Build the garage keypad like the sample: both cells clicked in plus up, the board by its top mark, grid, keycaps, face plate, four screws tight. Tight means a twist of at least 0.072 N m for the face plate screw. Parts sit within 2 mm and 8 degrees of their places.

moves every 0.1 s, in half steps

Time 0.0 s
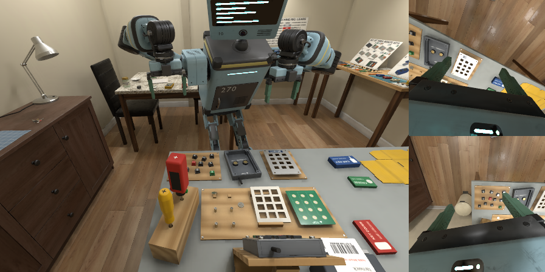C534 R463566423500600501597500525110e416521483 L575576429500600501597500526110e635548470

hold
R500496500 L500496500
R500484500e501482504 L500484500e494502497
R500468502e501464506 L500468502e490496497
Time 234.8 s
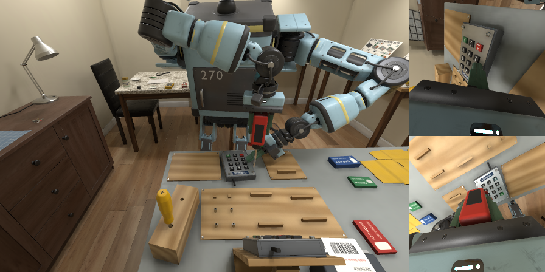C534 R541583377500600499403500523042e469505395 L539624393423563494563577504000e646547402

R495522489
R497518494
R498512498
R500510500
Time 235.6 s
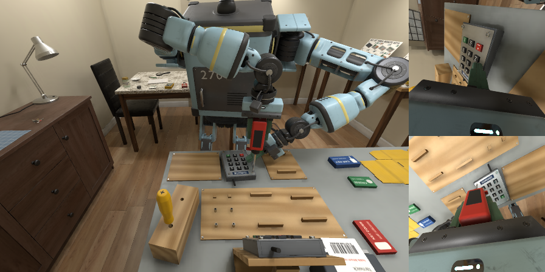C534 R541587376500600499403500523042e470508394 L539624393423563494563577504000e646547402

hold
hold
hold
hold
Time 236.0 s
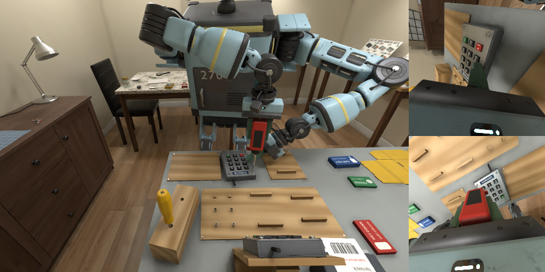C534 R541587376500600499403500523042e470508394 L539624393423563494563578504000e646547402

hold
R498510500
R498510500502502500500
hold
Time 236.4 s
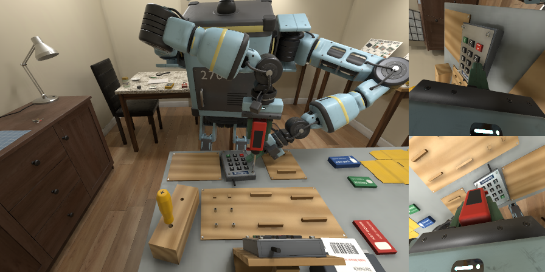C534 R541587376500600500403500524042e469508394 L539624393423563494563577504000e646547402

hold
R500510500500500500500
hold
hold
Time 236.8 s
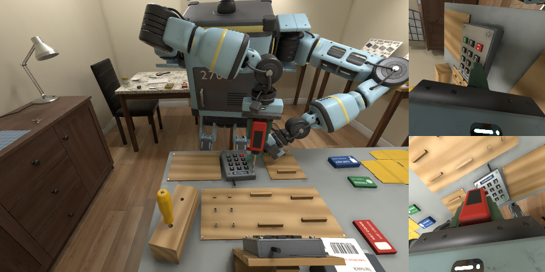C534 R541587376500600499403500524042e470508394 L539624393423563494563577504000e646547402

R498510500
hold
R498512500
hold
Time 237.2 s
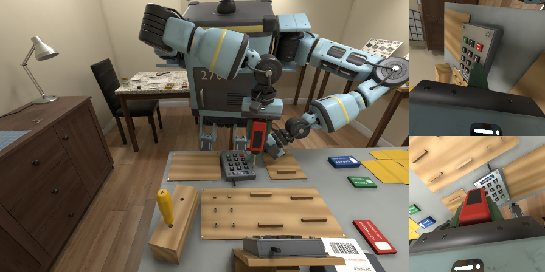C534 R541588376500600499403500524042e469508394 L539624393423563494563577504000e646547402

R500510500
R500510500502502500500
hold
R500512500
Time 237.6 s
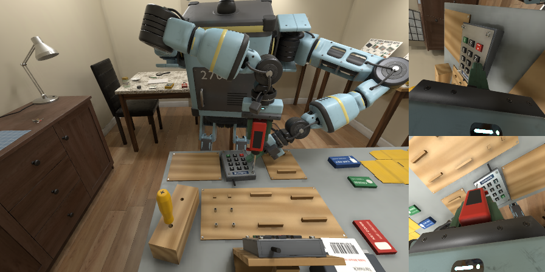C534 R541588376500600500403500525042e470508394 L539624393423563494563577504000e646547402

hold
hold
hold
hold
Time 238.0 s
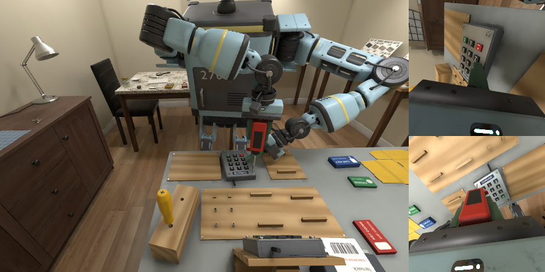C534 R541588376500600500403500525042e470509394 L539624393423563494563577504000e646547402

hold
hold
hold
hold
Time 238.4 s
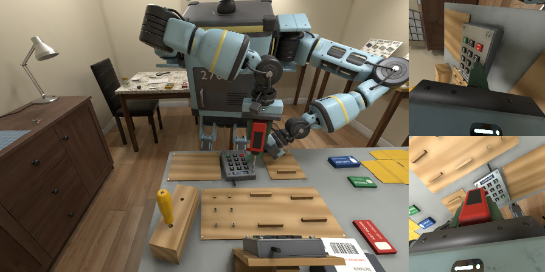C534 R541588376500600500403500525042e470509394 L539624393423563494563577504000e646547402

R498510500
R498512500
hold
R500498498500500500500
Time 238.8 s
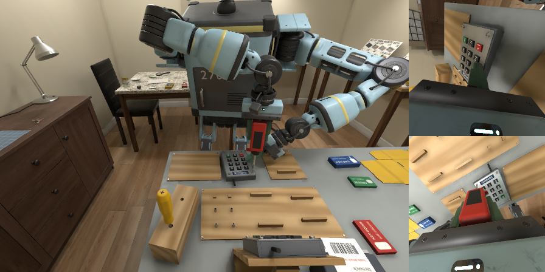C534 R541588376500600500403500524042e470509394 L539624393423563494563577504000e646547402

hold
hold
hold
hold
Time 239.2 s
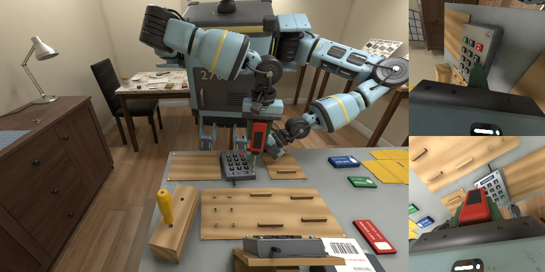C534 R541588376500600500403500523042e470509394 L539624393423563494563577504000e646547402

R498482500500502500500
R493466507500496500500
R473466537 L502514500
R450488568502500500500e449462507
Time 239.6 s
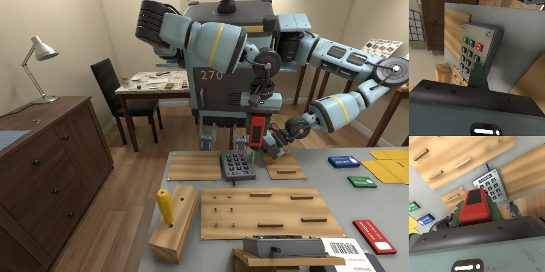C534 R538583379500600499402500522042e466505394 L539624393423563495563578504000e646547402

R436496582
R434498586502502500500
R434500586502504500500
R436500582e451470515
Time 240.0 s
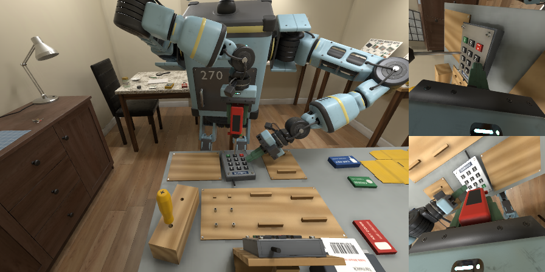C534 R525583397500600500403500524042e453498397 L539624393423563494563577504000e646547402

R448500568
R463500547
R481500524
hold
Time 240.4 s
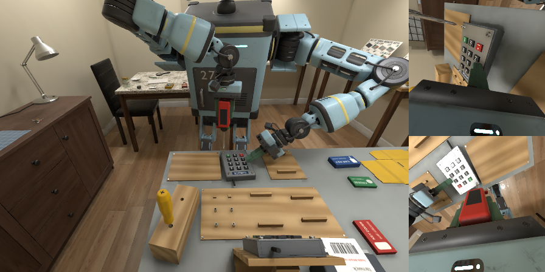C534 R516583408500600500403500525042e447494399 L539624393423563494563577504000e646547402

R500500500
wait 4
R500500498
hold
hold
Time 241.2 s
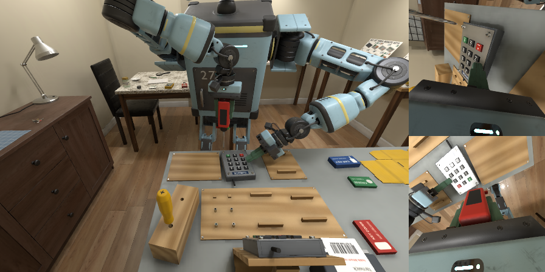C534 R516583408500600500403500525042e447495399 L539624393423563494563577504000e646547402

hold
R500502498
R501512496500502500500
R501516496
R501514496
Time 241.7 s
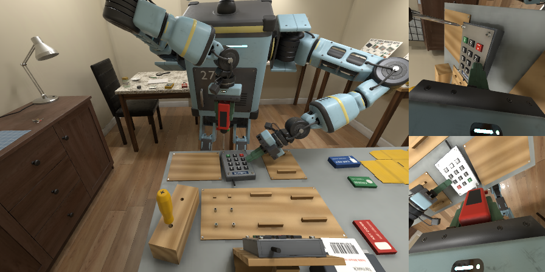C534 R516586407500600500403500525042e448496398 L539624393423563494563577504000e646547402

R500510498
R500510500
R500510500
R500512500
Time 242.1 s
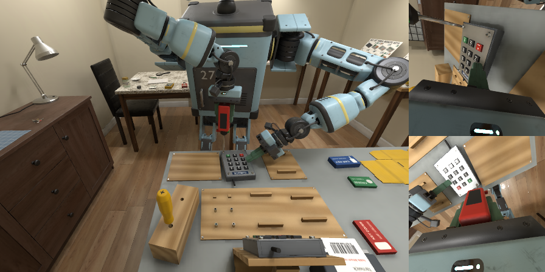C534 R517587407500600500403500525042e448497398 L539624393423563494563577504000e646547402

hold
hold
R500510498
R500508498
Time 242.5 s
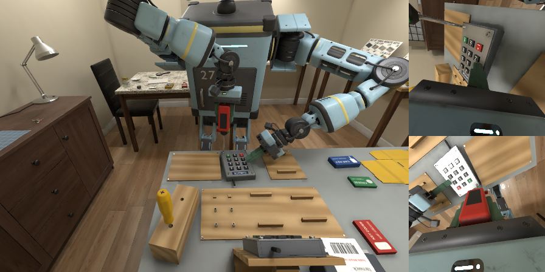C534 R517587407500600500403500525042e448497397 L539624393423563494563578504000e646547402

hold
R500508500
hold
hold
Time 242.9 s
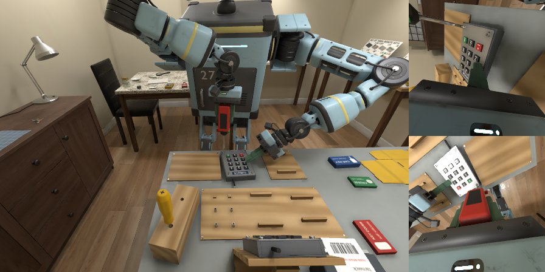C534 R517587407499600500403499525042e448497397 L539624393423563494563577504000e646547402

R500508500502502498500
hold
R500510500
hold
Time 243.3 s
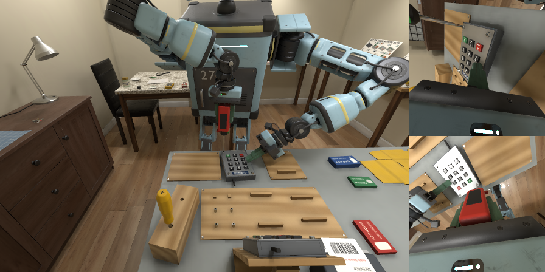C534 R517587407500600500404500526042e448497397 L539624393423563494563577504000e646547402

R500508500500500500500
hold
R500510500
hold
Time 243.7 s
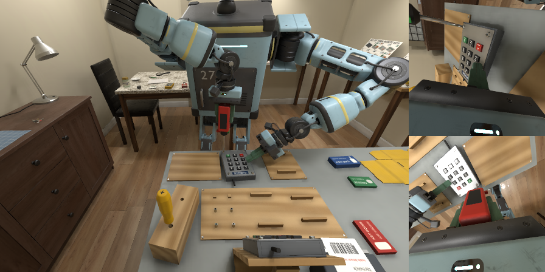C534 R517588407499600500404499526042e448497397 L539624393423563494563577504000e646547402

hold
hold
hold
hold
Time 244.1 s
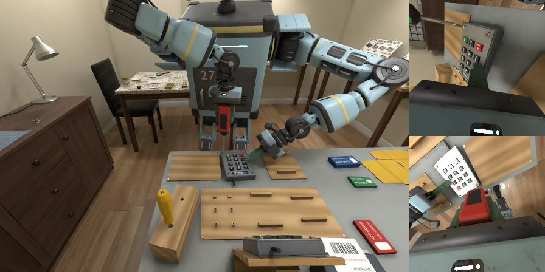C534 R517588407499600500404499526042e449497397 L539624393423563494563577504000e646547402

hold
hold
hold
R500510500
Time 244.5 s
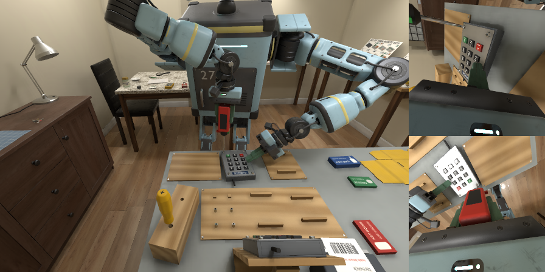C534 R517588407499600500404499526042e449498397 L539624393423563494563577504000e646547402

R500510500502502498500
hold
hold
R500508500
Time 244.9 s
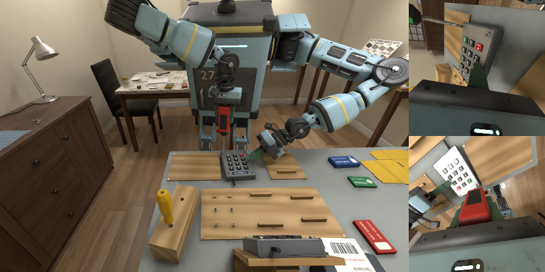C534 R517588407500600500404500527042e448498397 L539624393423563494563577504000e646547402

hold
hold
R500498498500500500500
hold
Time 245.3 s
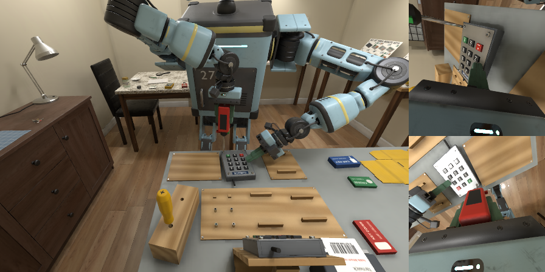C534 R516588407500600500403500525042e448498397 L539624393423563494563577504000e646547402

hold
hold
hold
R500484498500502500500
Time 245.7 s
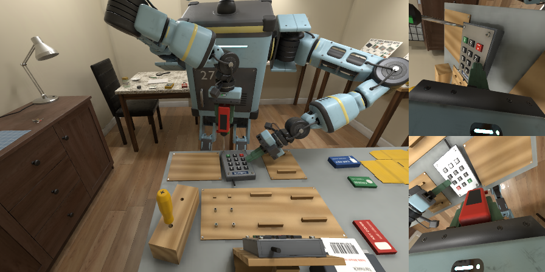C534 R517588407500600500403500525042e448498397 L539624393423563494563577504000e646547402

R506472499500498500500
R532470502 L502516500
R561482509
R579492511e577504495 L502514500
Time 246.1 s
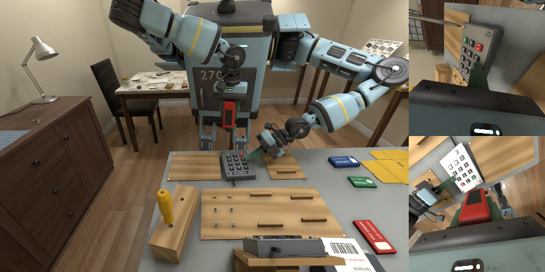C534 R523583408500600500403500525042e454497397 L539624393423563494563577504000e646547402

R582496507e579502499
R566498507
R546498504
R522500503
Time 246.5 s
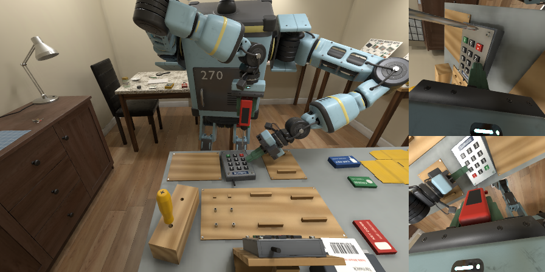C534 R538583409499600500403499524042e468498397 L539624393423563494563578504000e646547402

hold
hold
R500498498
hold
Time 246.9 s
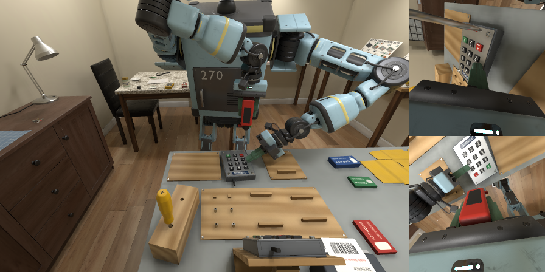C534 R539583409500600500403500525042e468498397 L539624393423563494563577504000e646547402

R500500498
R499510496
R499518492500502500500 L502516500
R501518492
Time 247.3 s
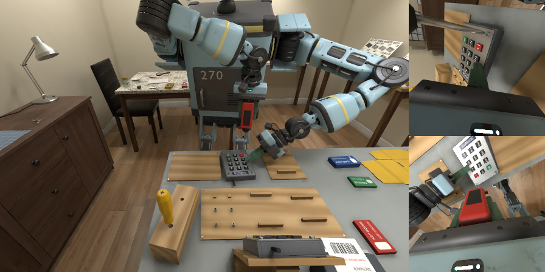C534 R539586408500600500403500525042e469499396 L539624393423563494563578504000e646547402

R501512496 L502514500
R500510498
R500510500
R500512498
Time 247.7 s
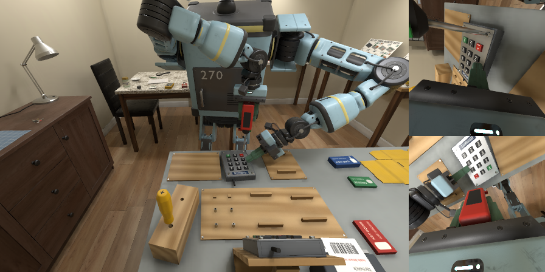C534 R539587408499600500403499525042e469501396 L539624393423563494563577504000e646547402

hold
hold
R498510498
hold
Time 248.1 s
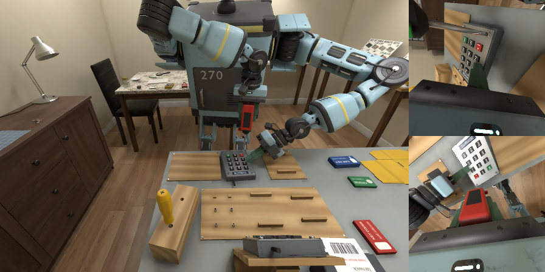C534 R539587408500600501403499525042e469501396 L539624393423563494563577504000e646547402

hold
R500508500500502500500
hold
hold
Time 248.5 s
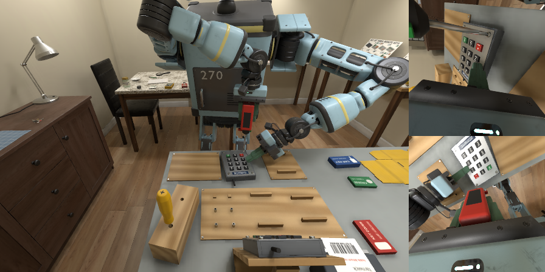C534 R539587408499600501403499526042e469501396 L539624393423563494563577504000e646547402

R500510498
hold
hold
R498510500
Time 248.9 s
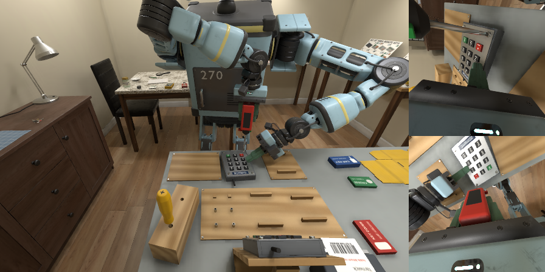C534 R539587408499600501403499526042e469501396 L539624393423563494563577504000e646547402

hold
hold
hold
hold
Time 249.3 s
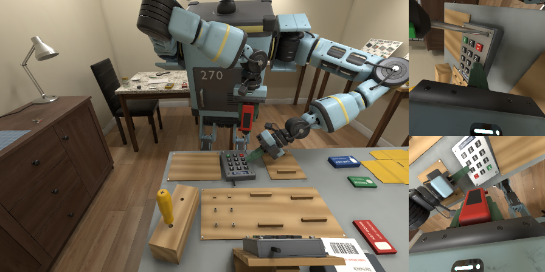C534 R539588408500600501403499526042e469501396 L539624393423563494563577504000e646547402

hold
hold
R500510500
hold
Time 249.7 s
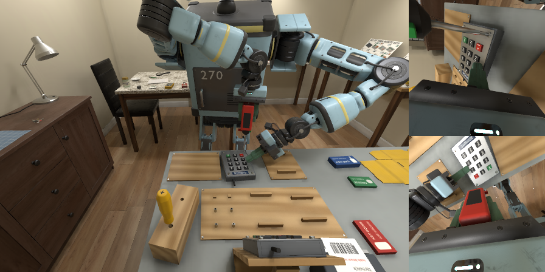C534 R539588408499600501403499526042e469501396 L539624393423563494563577504000e646547402

hold
hold
R498510498500502500500
hold
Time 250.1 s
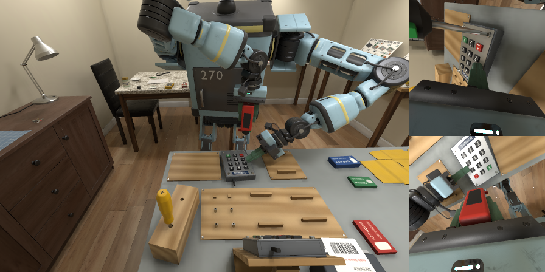C534 R539588408499600501404499527042e469501396 L539624393423563494563577504000e646547402

hold
R500510500
hold
hold
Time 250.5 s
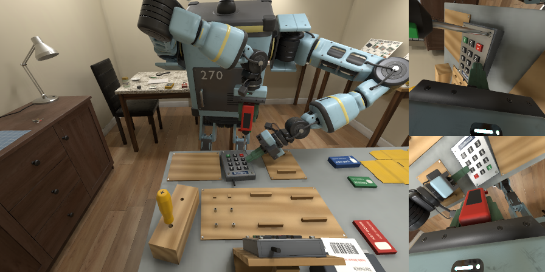C534 R539588408499600500404499527042e470501396 L539624393423563494563577504000e646547402

R498510498
hold
R498510498
hold
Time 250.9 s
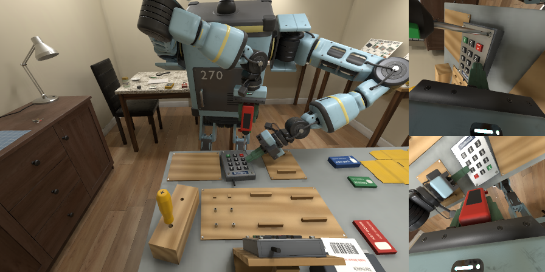C534 R539588408499600501404499526042e469501396 L539624393423563494563577504000e646547402

hold
R500498498500500500500
hold
hold
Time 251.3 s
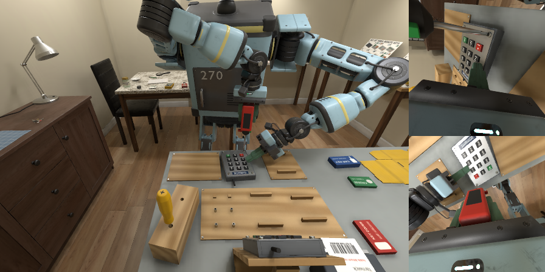C534 R539588408500600501403499525042e469502396 L539624393423563494563577504000e646547402

hold
hold
R500482498500502500500
R495468489500496500500
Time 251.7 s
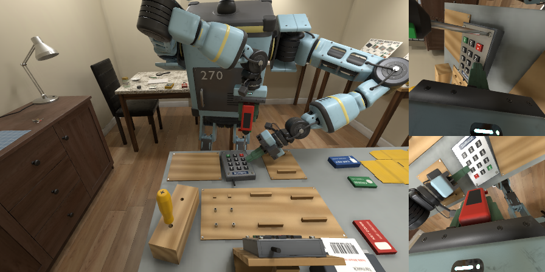C534 R539586408500600501403499525042e469501396 L539624393423563494563577504000e646547402

R479466461
R461486430e450498497
R452496413500500500500
R450498406 L502516500
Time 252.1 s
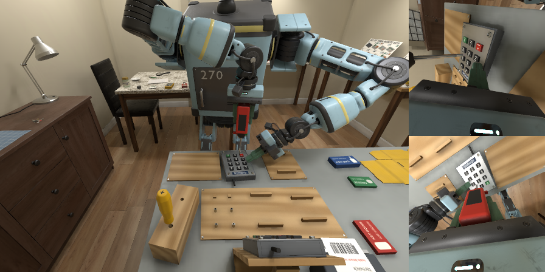C534 R530583393499600501403499524042e459501395 L539624393423563494563577504000e646547402

R450500408498502500500e450514497
R452500413e460512498
R461498430e468510500
R472500452e482508500 L502514500
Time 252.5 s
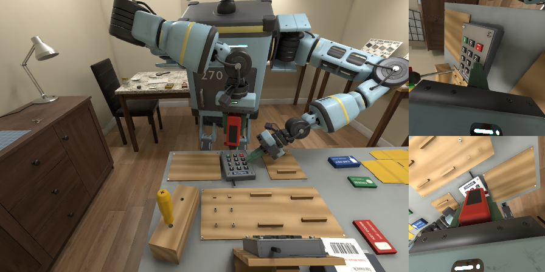C534 R521583376500600500403499525042e450504395 L539624393423563494563578504000e646547402

R487498474
hold
hold
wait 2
R500500498
